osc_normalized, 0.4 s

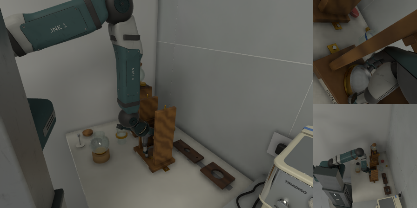R 207 -438 32, -15 -11 -98, 52 -85 2, 67, tips 15 4 124, 21 86 125, 4 87 125. Base. Camera -385 -252 540, 87 -28 -41, -29 -96 4

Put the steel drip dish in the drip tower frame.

[-0.001, 0.006, 0.023, 0.000, 0.000, 0.000, -0.82, -0.006, -0.144, -0.001, 0.001, 0.136, 0.000, -0.006, 0.110, 0.001, 0.000, 0.000, 0.000]
